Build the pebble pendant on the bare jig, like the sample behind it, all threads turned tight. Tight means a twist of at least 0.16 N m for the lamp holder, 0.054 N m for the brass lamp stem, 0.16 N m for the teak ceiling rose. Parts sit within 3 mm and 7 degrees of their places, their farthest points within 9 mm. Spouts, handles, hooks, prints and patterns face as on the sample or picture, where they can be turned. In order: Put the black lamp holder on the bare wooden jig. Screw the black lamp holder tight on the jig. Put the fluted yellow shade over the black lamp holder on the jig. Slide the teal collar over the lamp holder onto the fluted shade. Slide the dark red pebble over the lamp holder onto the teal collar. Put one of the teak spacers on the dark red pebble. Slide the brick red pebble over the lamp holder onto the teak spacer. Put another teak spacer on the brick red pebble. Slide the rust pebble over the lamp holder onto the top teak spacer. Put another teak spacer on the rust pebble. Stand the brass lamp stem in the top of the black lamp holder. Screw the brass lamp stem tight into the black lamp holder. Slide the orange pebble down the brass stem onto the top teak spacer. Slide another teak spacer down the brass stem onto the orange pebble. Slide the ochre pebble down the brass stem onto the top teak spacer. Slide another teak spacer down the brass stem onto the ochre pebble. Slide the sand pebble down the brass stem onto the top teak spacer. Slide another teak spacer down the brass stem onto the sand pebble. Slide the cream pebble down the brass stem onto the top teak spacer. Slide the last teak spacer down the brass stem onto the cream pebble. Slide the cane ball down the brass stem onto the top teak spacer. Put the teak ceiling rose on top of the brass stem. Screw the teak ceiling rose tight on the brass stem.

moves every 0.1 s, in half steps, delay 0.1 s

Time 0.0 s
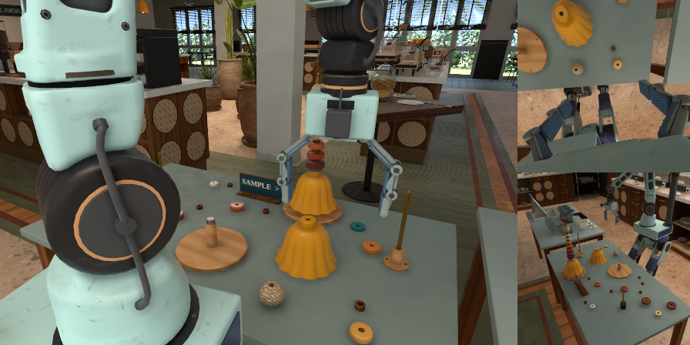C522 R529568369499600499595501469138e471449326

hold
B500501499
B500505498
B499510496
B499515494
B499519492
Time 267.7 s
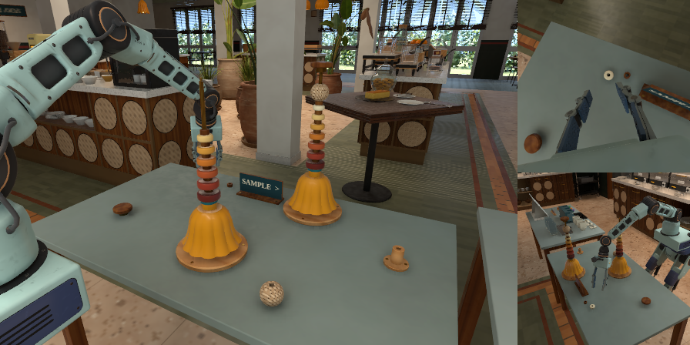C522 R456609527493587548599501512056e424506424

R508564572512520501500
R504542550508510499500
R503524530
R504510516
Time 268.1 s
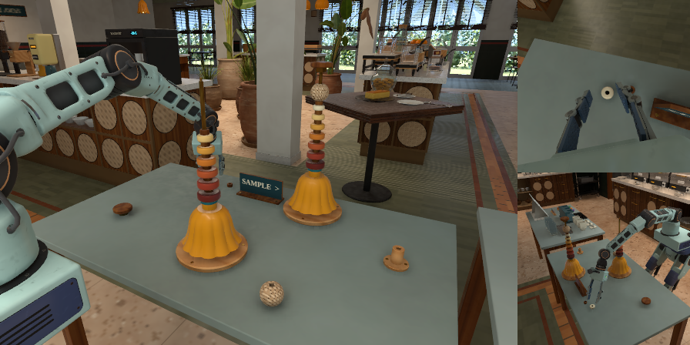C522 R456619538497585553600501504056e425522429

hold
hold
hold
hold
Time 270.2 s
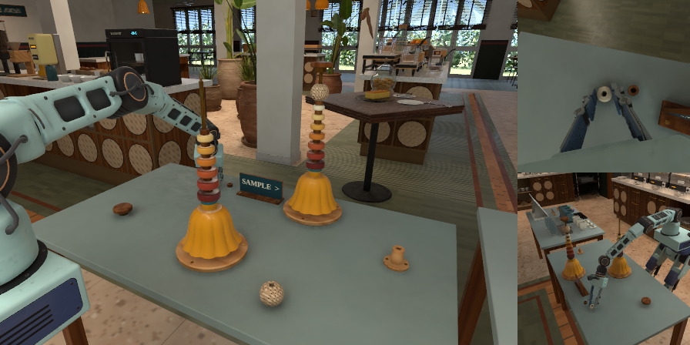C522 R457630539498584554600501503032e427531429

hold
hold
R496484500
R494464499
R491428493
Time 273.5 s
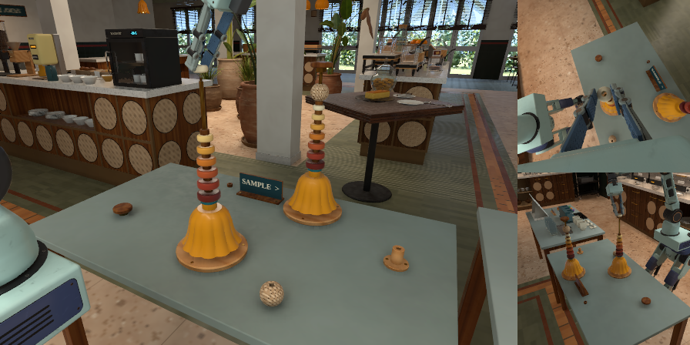C522 R470515436456584532560501580032e428453364

hold
hold
R502506500
R502514500
R500518502
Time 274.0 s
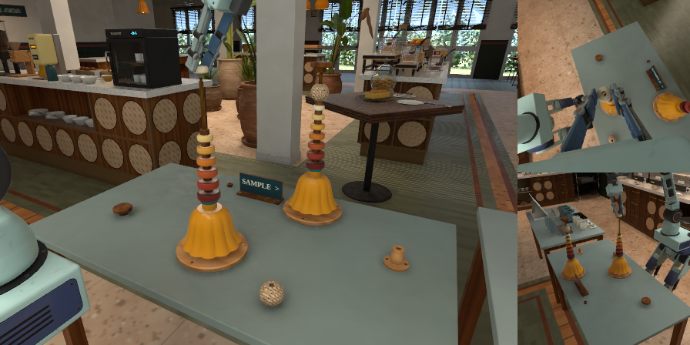C522 R470516436456584532560501580032e428454364

R500514502
R500512500
R500514498
R500518500
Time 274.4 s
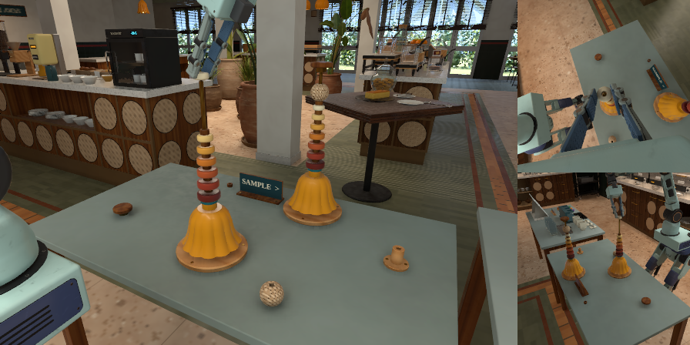C522 R470520436456584532560501580032e428454364

R500522500
R500538500
R500558500
R500576500
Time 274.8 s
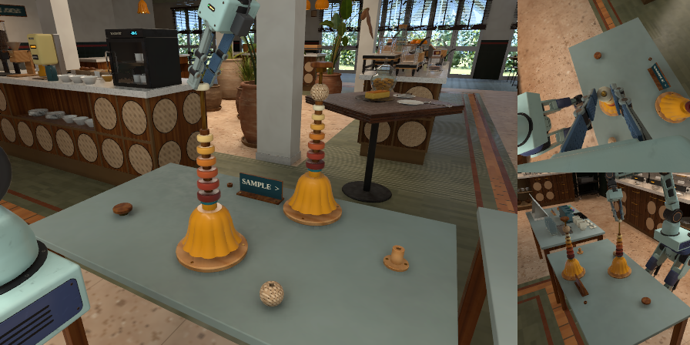C522 R470528436455584532560501580032e429454365

R500584500
R500574500
R502558500
R500540500
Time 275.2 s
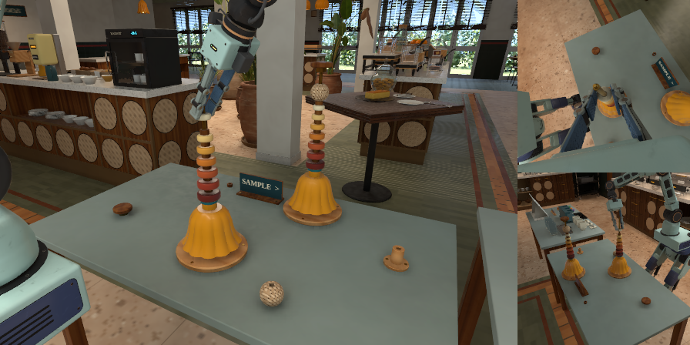C522 R470544436455584532560501580032e432456368

R500522500
R500508500
hold
R500502500
hold
R500502500500500500510
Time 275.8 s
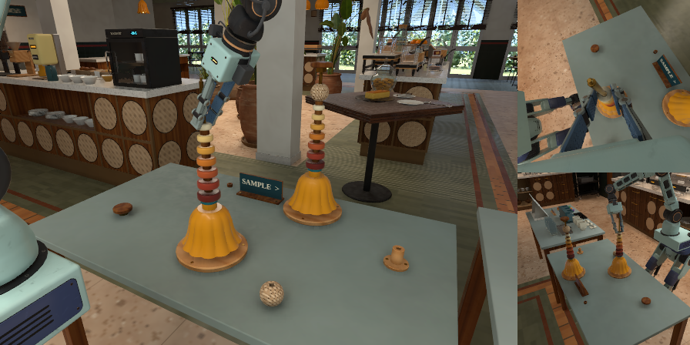C522 R470546436456584532560501580032e432456368

R500502500500500500508
hold
hold
R498498500500500500514
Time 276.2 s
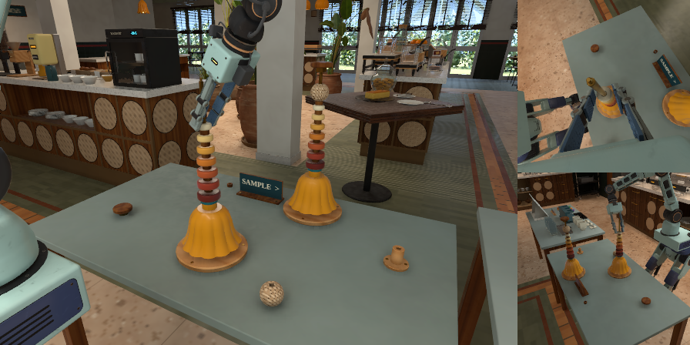C522 R470547436456584532560501580040e432456368

R493486505
R485472514
R473452529500502500500
R463438544500506500500
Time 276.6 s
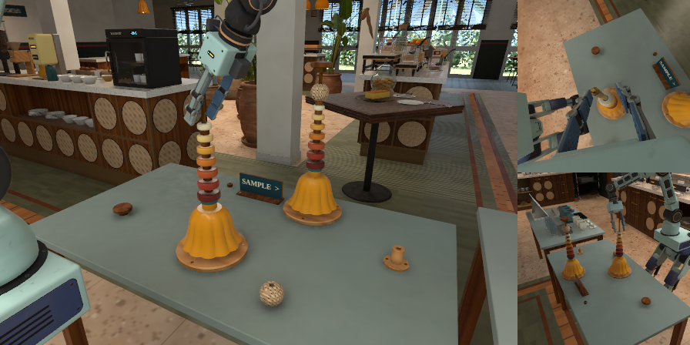C522 R467541439456584532560501580054e430455367

R455436567502518502500
R453446586504532504500
R461468599504544504500
R470490604504550504500
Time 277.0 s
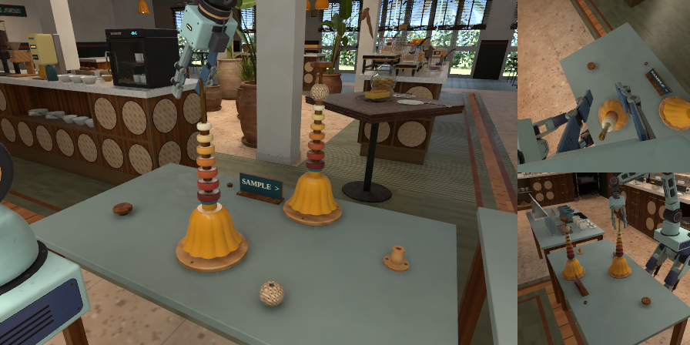C522 R457530457463583542576501565054e424453365

R479514603507552505500
R487532602508554503500e478502519
R493544599508556503500e477506527
R497554595508556501500
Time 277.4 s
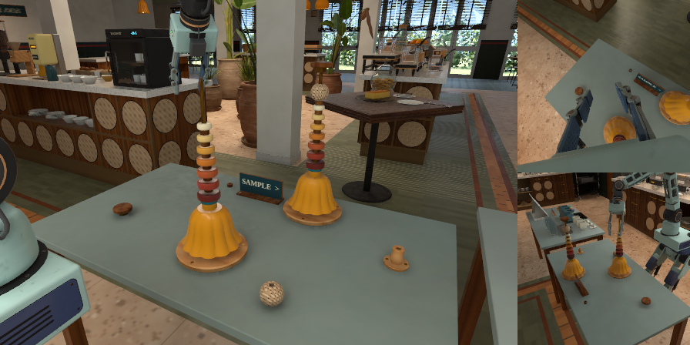C522 R454535478480580557595501532054e420454369

R504562592508556499500
R506568588506554499496
R508574586508552499500
R512580585508552497494
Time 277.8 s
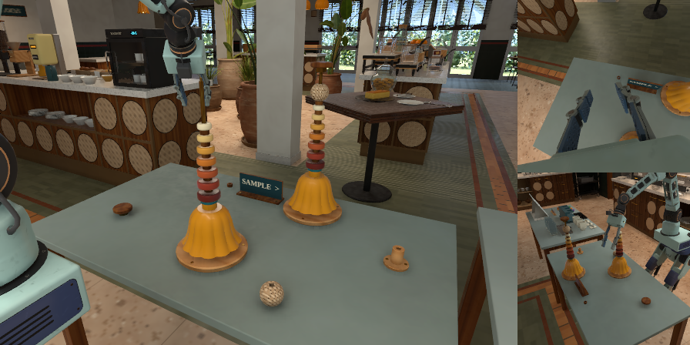C522 R454549498504577563600501492050e415458382

R513584581506552497500
R515586579506550497497
R519592576506548495500
R520594572506546495500e396628608
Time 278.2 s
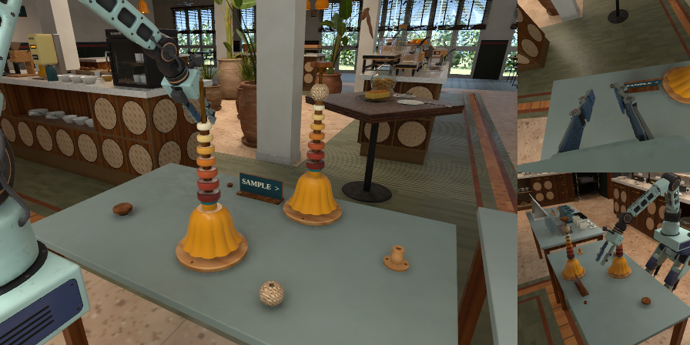C522 R457568515528575560590501457044e400474404

R522596570506546495500
R520596568505542493500
R525600562505540493500e458678571
R529606557505538493500e495680559
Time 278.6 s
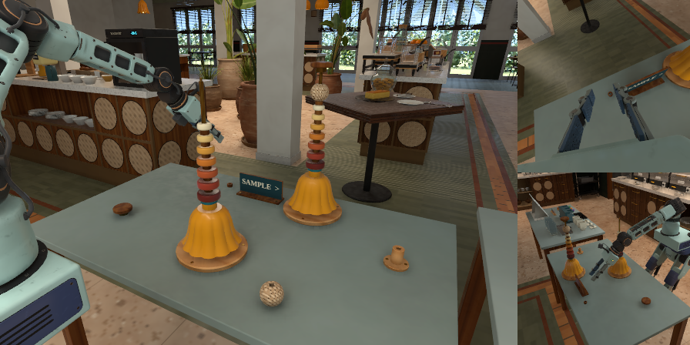C522 R462588529548572550572500430044e385510423

R534612549503534494500
R533616539504528496500
R531610521502518498500
R529596507
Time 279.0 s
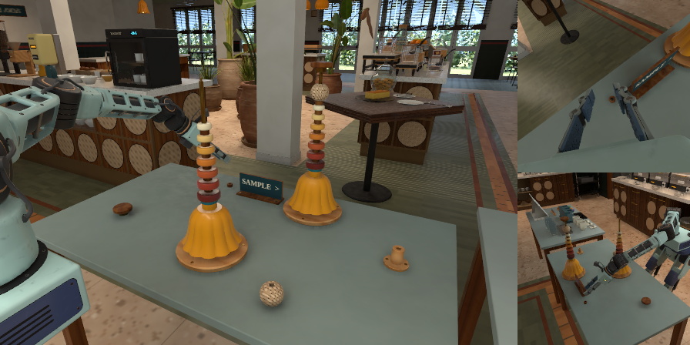C522 R468611538560570539555500417044e395542430

R524564499
R516538496
R508518497
hold
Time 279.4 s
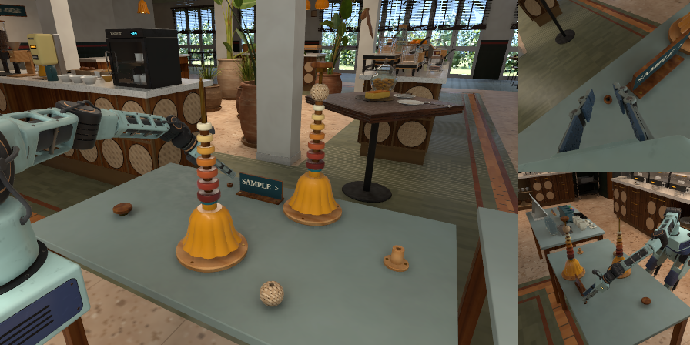C522 R471621538560569540555500417044e399548430

R502502500
hold
hold
hold
R500510500
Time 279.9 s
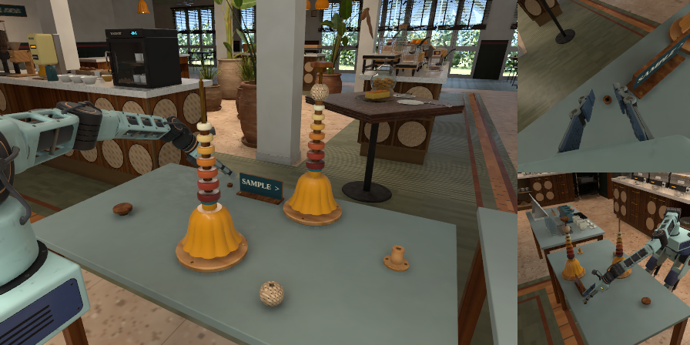C522 R471621538560570540555500417044e400549431

R500522498
R500536498
R500538500
R502534500
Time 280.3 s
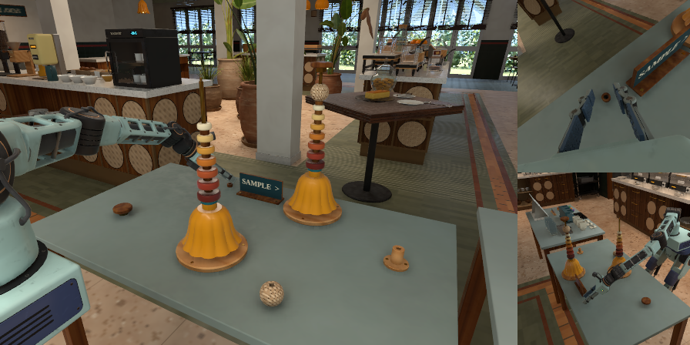C522 R471627537560569540555500417044e402553430

R500522500
R498510500
hold
hold
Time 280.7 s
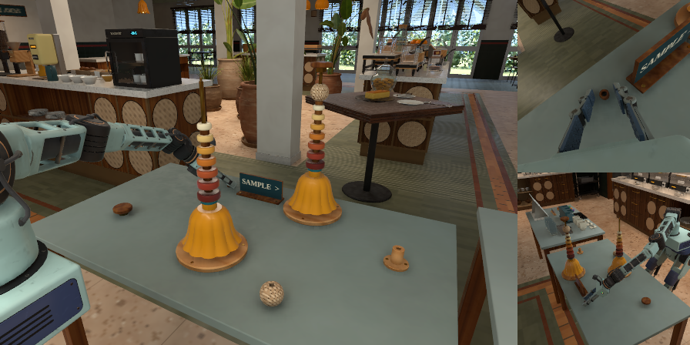C522 R471630537560569540555500417044e403555430

R500500500500500500466
hold
hold
hold
hold
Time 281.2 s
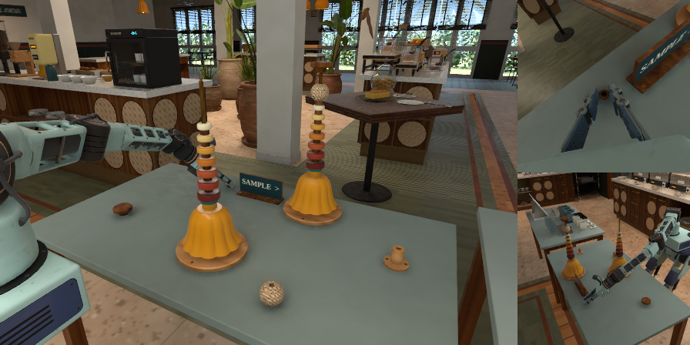C522 R471630537560569540555500417021e403555430

hold
hold
hold
hold
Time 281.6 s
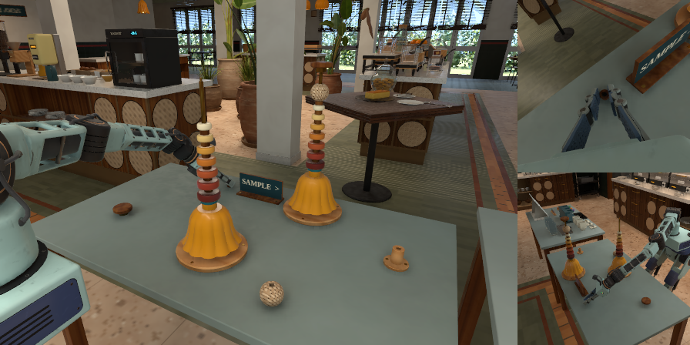C522 R471630537560569540555500417020e403555430

hold
R496484502
R492462501
R484430500
R481402496
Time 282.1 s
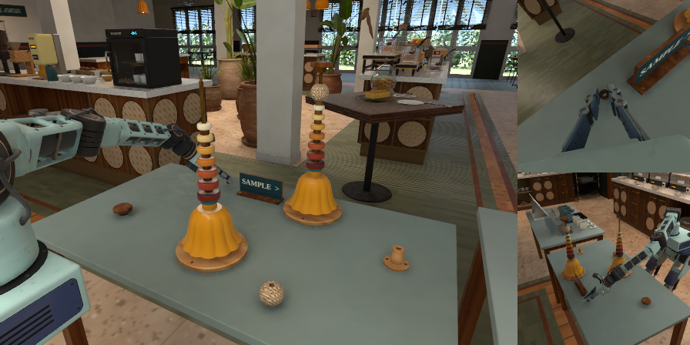C522 R470622538560569540556500417020e398549430

R481382488500496500500e435410495
R482378480500490500500
R485372474500482498500
R490376465498476498500
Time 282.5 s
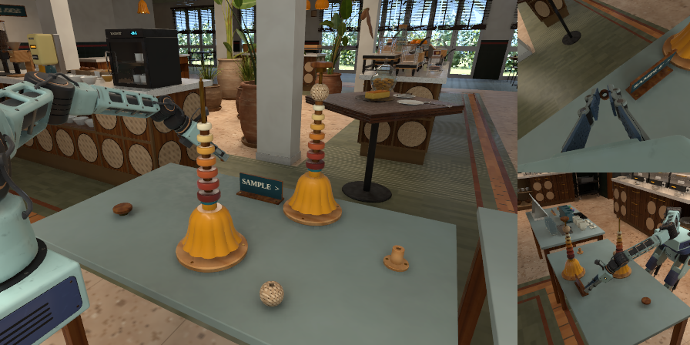C522 R466596534557569545562500422020e385526428

R495380454498470500500
R496384448498466500500
R500392446498462500500
R504396443498458502500
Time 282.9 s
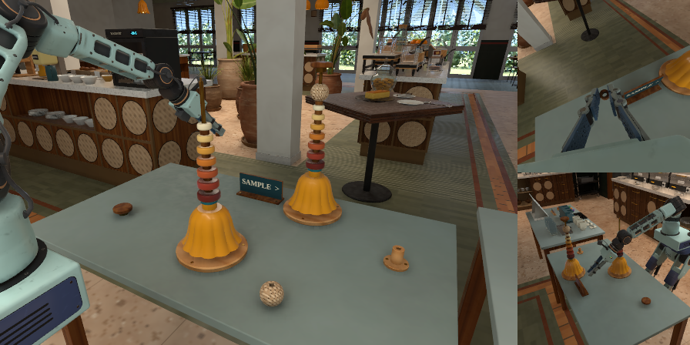C522 R464572523544569558580500440020e390489415

R507400437498456502500
R508396431498452502500e625384379
R510400426498450500500e615414378
R514406426498448500500e594438387
